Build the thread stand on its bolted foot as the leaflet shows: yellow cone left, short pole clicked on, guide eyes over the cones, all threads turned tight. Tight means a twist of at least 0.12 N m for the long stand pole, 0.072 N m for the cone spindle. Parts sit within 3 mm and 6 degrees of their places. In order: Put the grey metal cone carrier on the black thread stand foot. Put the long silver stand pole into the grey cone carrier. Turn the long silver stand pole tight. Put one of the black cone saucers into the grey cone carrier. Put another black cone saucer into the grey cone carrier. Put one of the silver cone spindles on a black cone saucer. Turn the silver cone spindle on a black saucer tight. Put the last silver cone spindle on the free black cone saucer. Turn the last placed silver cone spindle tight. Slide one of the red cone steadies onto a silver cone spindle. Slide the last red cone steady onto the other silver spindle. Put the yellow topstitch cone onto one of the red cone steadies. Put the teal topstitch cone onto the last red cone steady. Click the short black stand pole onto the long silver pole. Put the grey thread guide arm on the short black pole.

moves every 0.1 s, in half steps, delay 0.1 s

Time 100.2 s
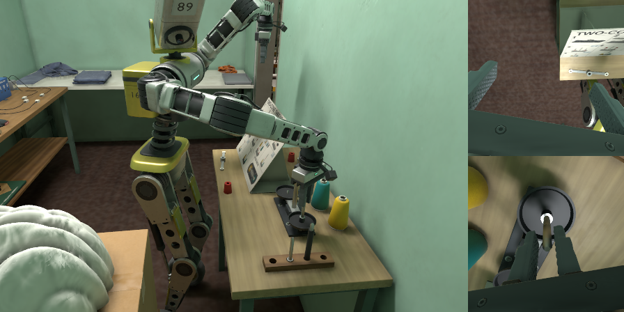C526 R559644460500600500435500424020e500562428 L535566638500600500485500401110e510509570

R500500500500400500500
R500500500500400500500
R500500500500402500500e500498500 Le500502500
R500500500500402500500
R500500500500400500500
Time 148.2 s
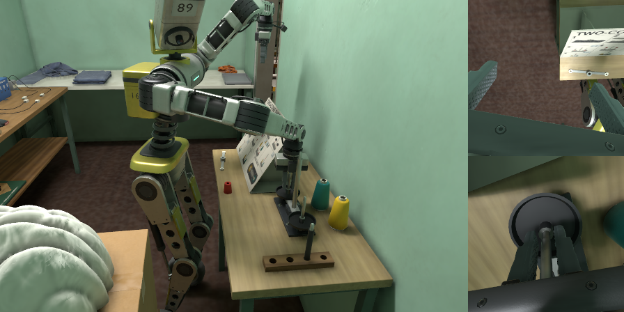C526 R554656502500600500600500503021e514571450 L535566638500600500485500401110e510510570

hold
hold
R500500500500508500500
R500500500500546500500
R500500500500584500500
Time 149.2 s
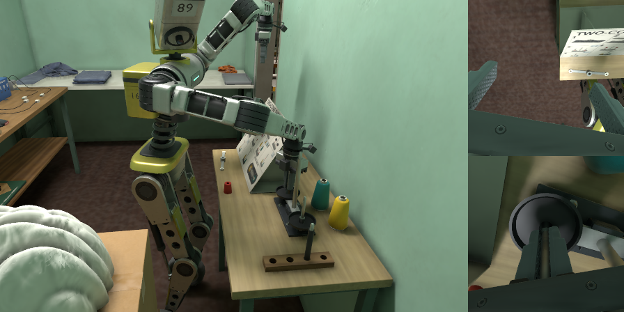C526 R554656502500600500554500416010e514571450 L535566638500600500485500401110e510510570

R500500500500606500500
R500500500500606500500
R500500500500606500500e500494500
R500500500498606499500
R500500500498598499511
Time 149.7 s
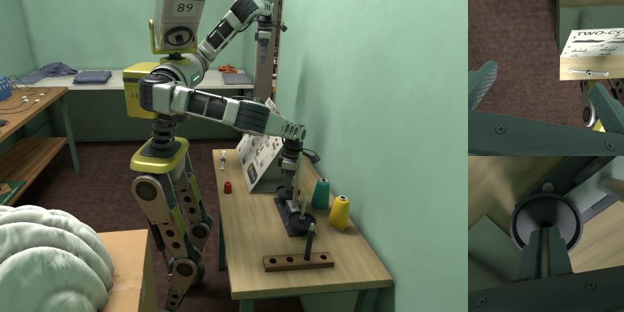C526 R554656502500600500458500409010e514571450 L535566638500600500485500401110e510510570

R500500500500562500500
hold
hold
R500500500498492499500
R500500500498456499500
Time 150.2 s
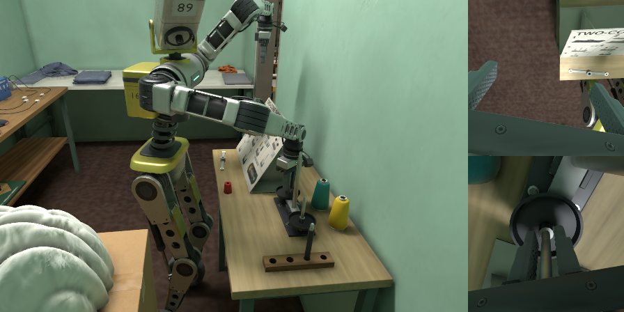C526 R554656502500600500428500431021e514571450 L535566638500600500485500401110e510510570

R500500500500416500500
R500500500500396500500
R500500500500394500500
R500500500500394500500
R500500500500394500500
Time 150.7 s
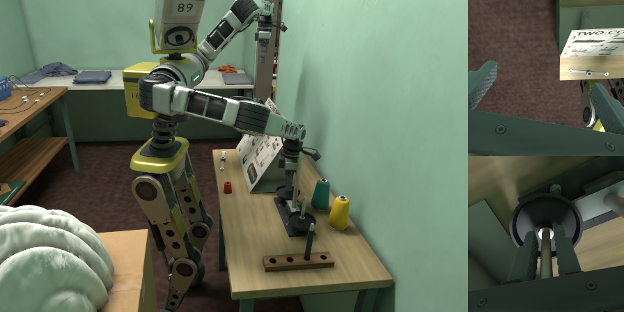C526 R554656502500600500502500400021e514571450 L535566638500600500485500401110e510510570

R500500500500394500500
R500500500500394500500e500494500
R500500500500394500500
R500500500500394500500
R500500500499394502500
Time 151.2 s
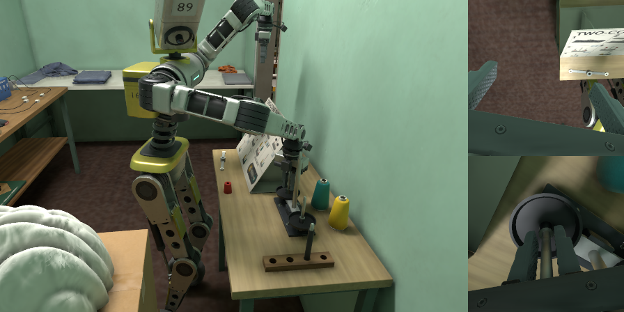C526 R554656502500600500585499448021e514571450 L535566638500600500485500401110e510510570

R500500500499402502500
R500500500500438500500
hold
hold
R500500500500500500480
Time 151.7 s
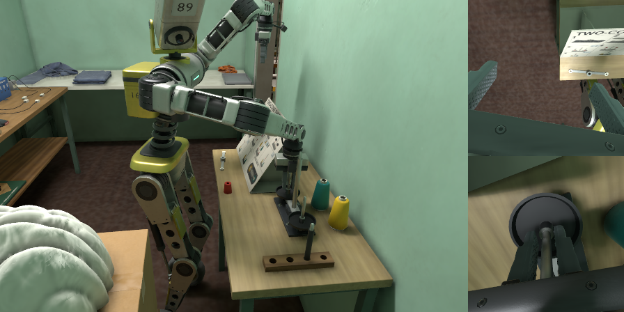C526 R554656502500600500600500503021e514571450 L535566638500600500485500401110e510510570

hold
hold
R500500500
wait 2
R500500500500546500500
R500500500500590500500
R500500500500604500500e500496500
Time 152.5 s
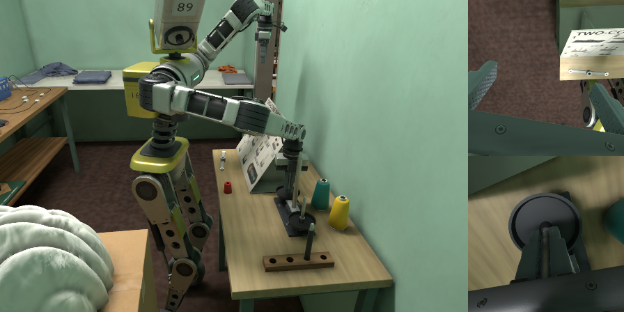C526 R554656502500600500599500489010e514571450 L535566638500600500485500401110e510510570

R500500500500606500500
R500500500500606500500
R500500500501606498500
R500500500501606498500
R500500500500606500500
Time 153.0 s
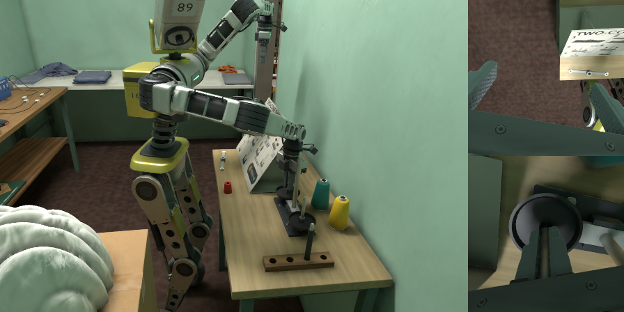C526 R554656502500600500545500411010e514571450 L536566638500600500485500401110e510510570

R500500500500606500500e500494500
R500500500499606497500
R500500500498606499500
R500500500498598499511
R500500500498562499500
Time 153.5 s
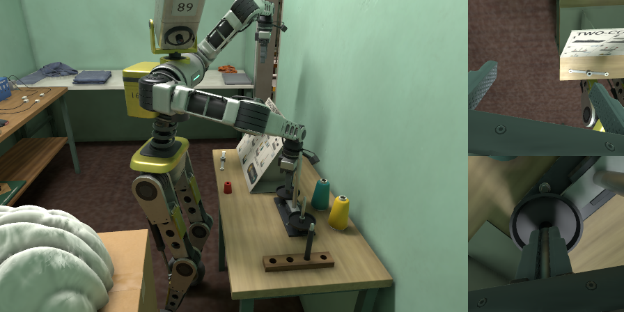C526 R554656502500600500449500414010e514571450 L536566638500600500485500401110e510510570

hold
hold
R500498500500492500500
R500498500500456500500
R500500500500416500500
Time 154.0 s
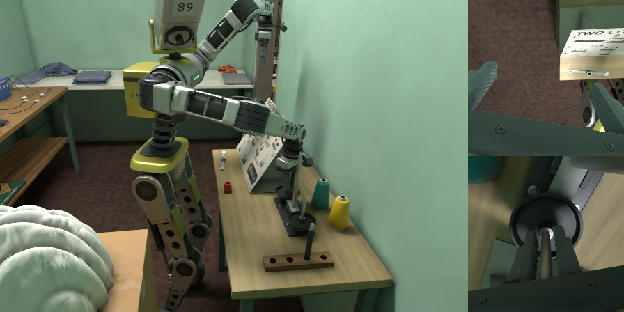C526 R554656502500600500429500430021e514571450 L535566638500600500485500401110e510510570

R500500500500396500500
R500500500500394500500
R500500500500394500500
R500500500500394500500e503494503
R500500500500394500500
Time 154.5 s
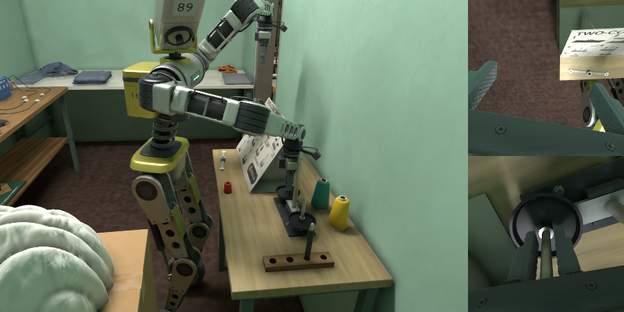C526 R554656502500600500512500401021e514571450 L535566638500600500485500401110e510510570

R500500500500394500500
R500500500500394500500
R500500500500394500500
R500500500499394502500
R500502500499402502500
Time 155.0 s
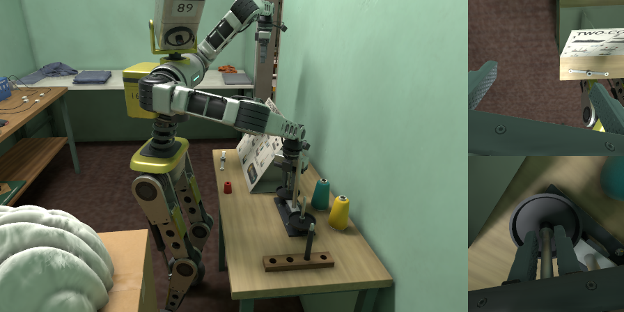C526 R554656502501600500590499457021e514571450 L535566638500600500485500401110e510510570

R500500500500440500500
R500500500500478500500
hold
R500500500500500500480
hold
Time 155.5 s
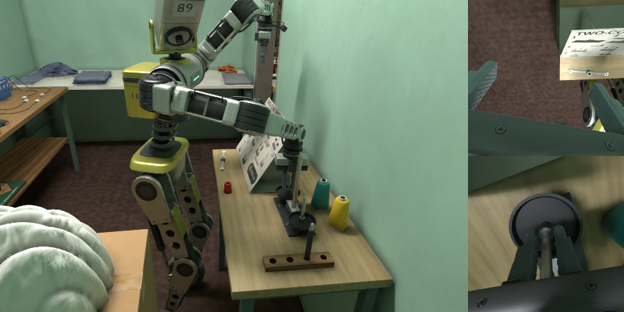C526 R554656502500600499600500503021e514571450 L535566638500600500485500401110e510510570

hold
hold
R500500500500508500500
R500500500500546500500
R500500500500584500500
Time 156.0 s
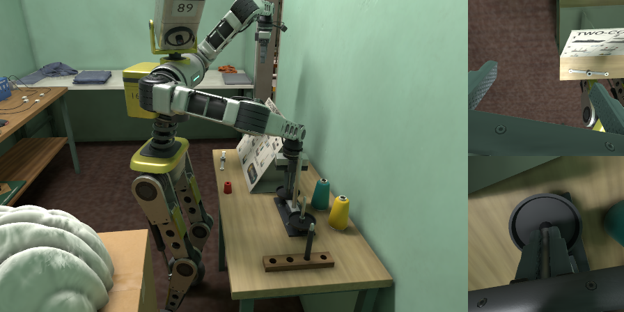C526 R554656502500600499600500496010e514571450 L535566638500600500485500401110e510510570

R500500500500602500500e500494500
R500500500501606498500
R500500500501606498500
R500500500501606498500
R500500500501606498500
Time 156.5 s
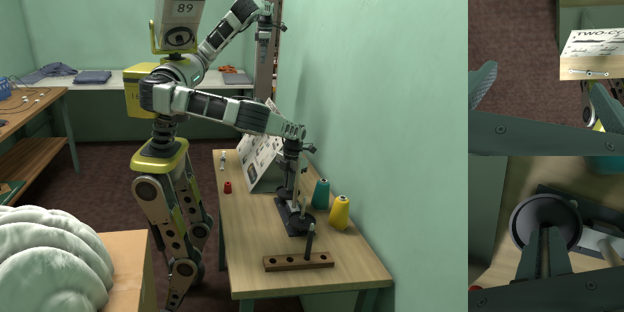C526 R554656502500600500554500416010e514571451 L536566638500600500485500401110e510510570

R500500500501606498500
R500498500501606498500
R500498500498606499500e501494503
R500498500498606499500
R500498500498598499511
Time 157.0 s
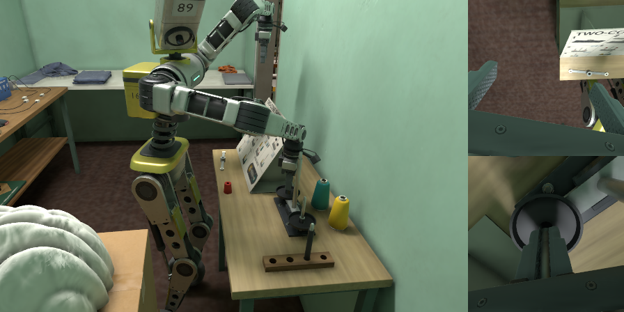C526 R554656502500600500458500409010e514571450 L536566638500600500485500401110e510510570

R500498500498562499500
hold
R500500500
R500502500500492500500
R500500500500456500500
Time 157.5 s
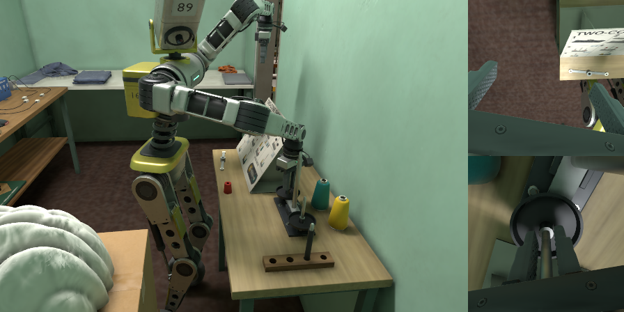C526 R554656502500600500428500431021e514571450 L535566638500600500485500401110e510510570

R500500500500416500500
R500500500500396500500
R500500500500394500500
R500500500500394500500e503494503
R500500500500394500500
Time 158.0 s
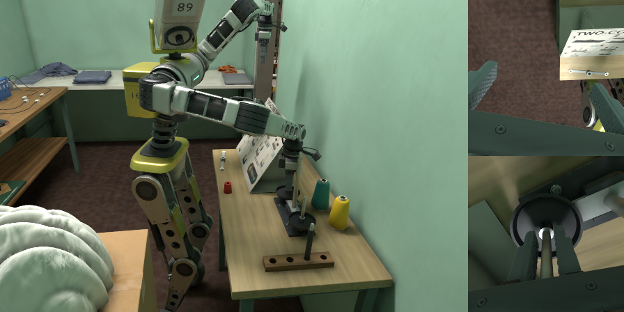C526 R554656502500600500502500400021e514571450 L535566638500600500485500401110e510510570

R500500500500394500500
R498500499500394500500
R498500499500394500500
R500500500500394500500
R500500500500394500500
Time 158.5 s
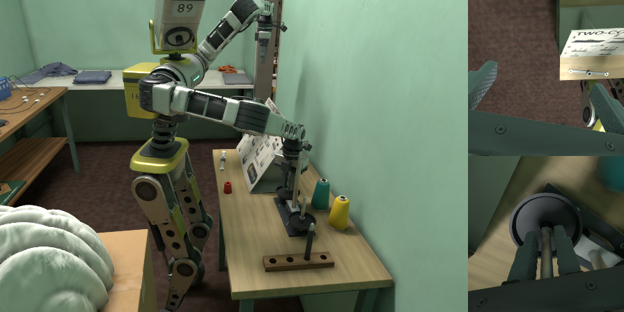C526 R554656502500600500585499448021e514571450 L535566638500600500485500401110e510510570

R500500500500402500500
R500500500499440502500
R503500499499478502500
R502500501
R500500500500500500480
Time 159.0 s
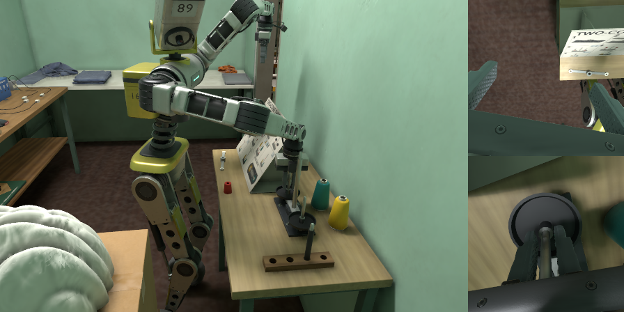C526 R554656502500600499600500503021e514571450 L535566638500600500485500401110e510510570

hold
R500500500
hold
R500500500500508500500
R500500500500546500500
R500500500500584500500e500494500
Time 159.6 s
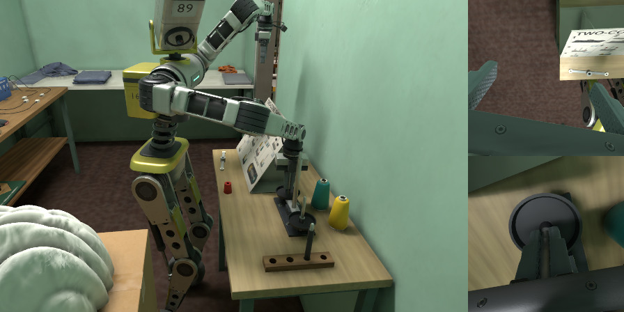C526 R554656502500600500600500501010e514571450 L535566638500600500485500401110e510510570

R500500500500602500500
R500500500500606500500
R500500500501606498500
R500500500501606498500
R500500500500606500500
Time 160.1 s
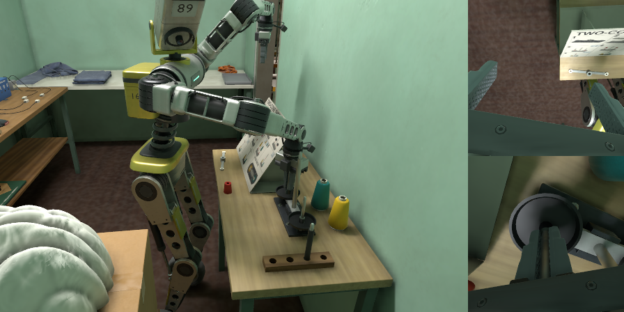C526 R554656502500600500562500422010e514571450 L536566638500600500485500401110e510510570

R500500500500606500500
R500500500501606498500e503494503
R500500500498606499500
R500500500498606499500
R500500500498598499511
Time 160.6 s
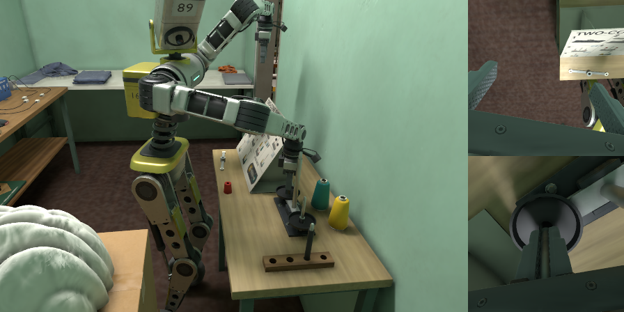C526 R554656502500600500467500406010e514571451 L535566638500600500485500401110e510510570

R500500500498562499500
hold
hold
R500500500500500500500
hold
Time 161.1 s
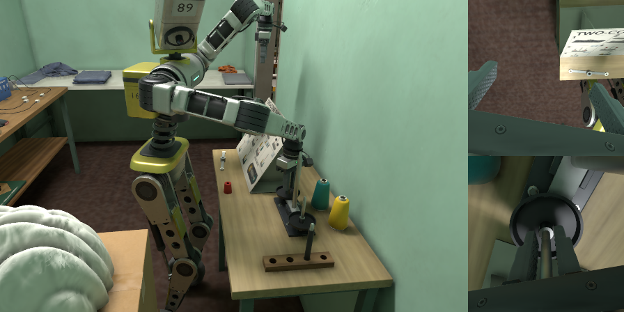C526 R554656502500600500427500431021e514571451 L535566638500600500485500401110e510510570

hold
R500500500500454500500
R500500500500410500500
R500500500500396500500
R500500500500394500500
R500500500500394500500
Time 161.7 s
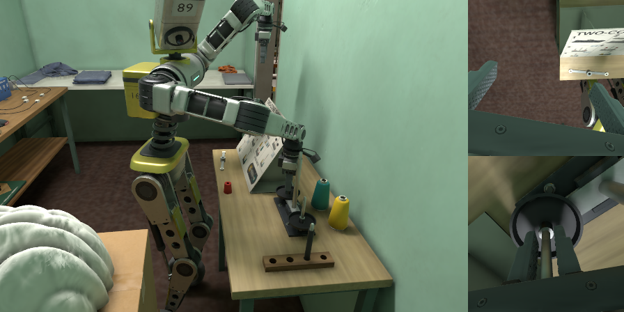C526 R554656502500600500482500402021e514571450 L535566638500600500485500401110e510510570

R500500500500394500500
R500500500500394500500e500494500
R500500500500394500500
R500498500500394500500
R500500500500394500500
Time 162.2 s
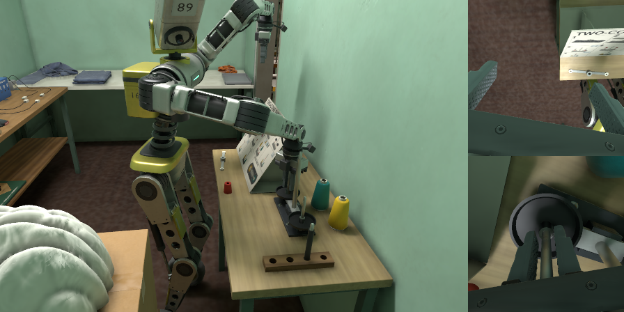C526 R554656502500600500573500432021e514571450 L535566638500600500485500401110e510510570

R500500500500394500500
R500500500500402500500
R500500500499438502500
hold
hold
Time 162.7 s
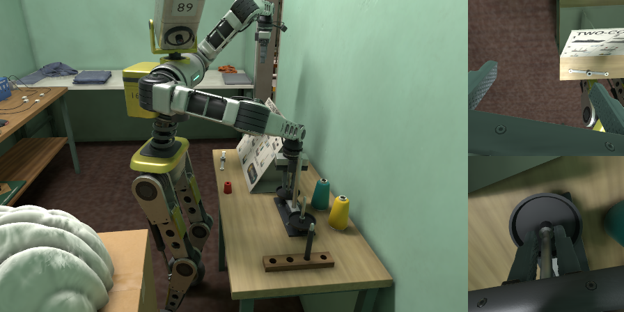C526 R554656502500600499600500503021e514571450 L535566638500600500485500401110e510510570

R500500500500500500480
hold
hold
hold
R500500500500508500500
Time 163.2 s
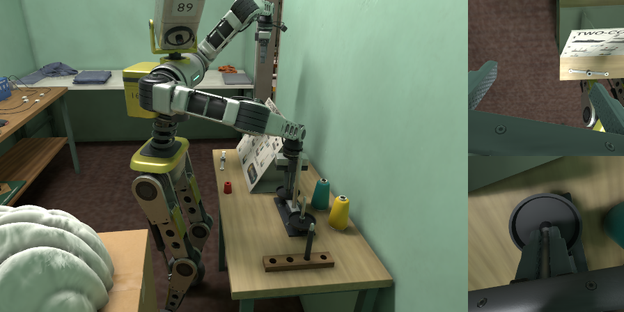C526 R554656502500600499600500503010e514571451 L535566638500600500485500401110e510510570

R500500500500546500500
R500500500500584500500
R500500500501602498500e499494497
R500500500501606498500
R500500500500606500500
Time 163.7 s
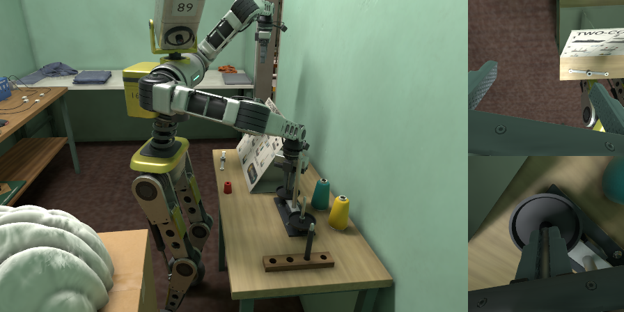C526 R554656502500600500582500443010e514571451 L536566638500600500485500401110e510510570

R500500500501606498500
R500500500501606498500
R500500500500606500500
R500500500500606500500e500494500
R500500500500606500500
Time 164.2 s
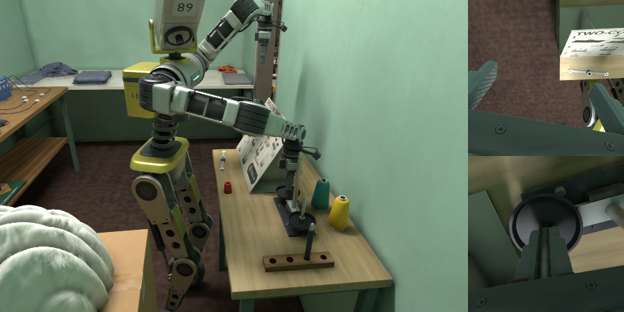C526 R554656502500600500497500400010e513571450 L535566638500600500485500401110e510510570

R500500500500608500500
R500500500500600500510
R500500500500562500500
R500500500500522500500
hold
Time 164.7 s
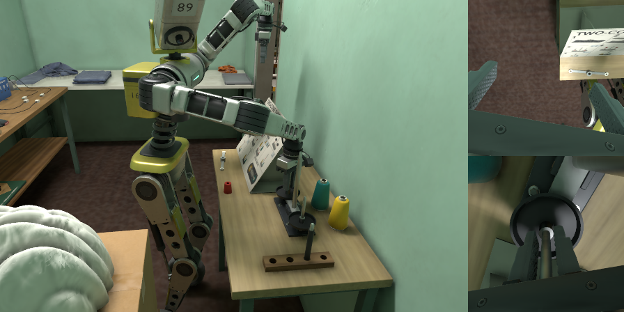C526 R554656502500600500428500431020e514571450 L535566638500600500485500401110e510510570

R500500500500494500500
R500500500500458500500
R500500500500422500500
R500500500500406500500
R500500500500404500500
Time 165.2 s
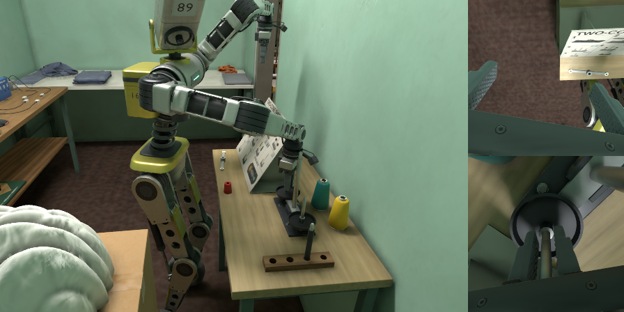C526 R554656502500600500459500409020e514571450 L535566638500600500485500401110e510510570

R500500500500404500500
R500500500500410500500e500494500
R500500500500444500500
R500500500500480500500
R500500500
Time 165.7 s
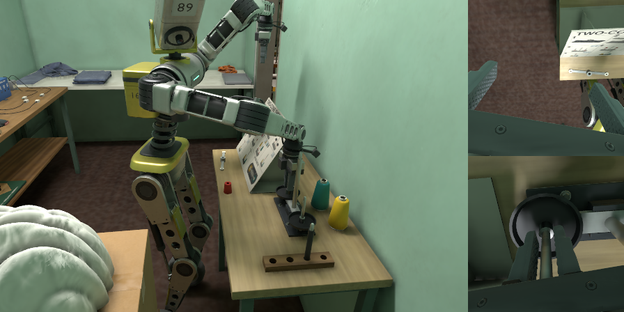C526 R554656502500600500528500404020e514571450 L535566638500600500485500401110e510510570

R500500500500500500480
hold
hold
hold
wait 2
R500500500500542500500
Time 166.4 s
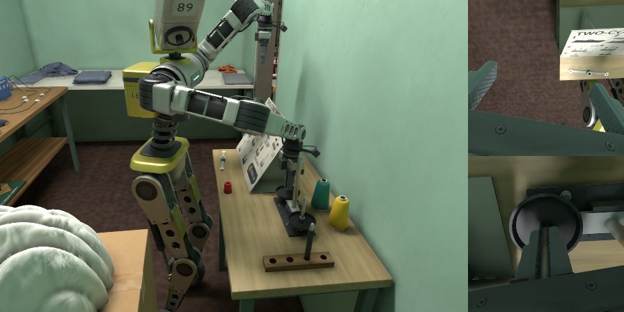C526 R554656502500600500529500404010e514571450 L535566638500600500485500401110e510510570

R500500500500582500500
R500500500500596500500
R500500500500598500500
R500500500500598500500
R500500500500590500500e503494503
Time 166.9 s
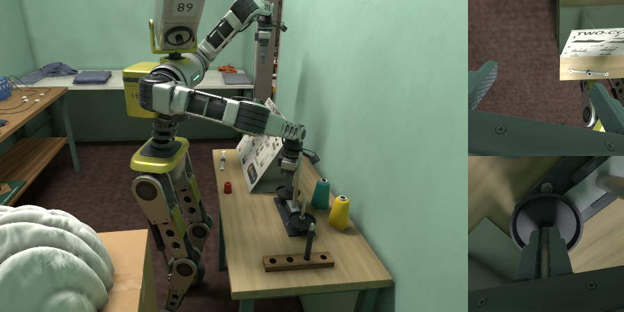C526 R554656502500600500455500411010e513571450 L535566638500600500485500401110e510510570

R500500500500556500500
R500500500500520500500
R500500500500504500500
hold
R500500500500500500521
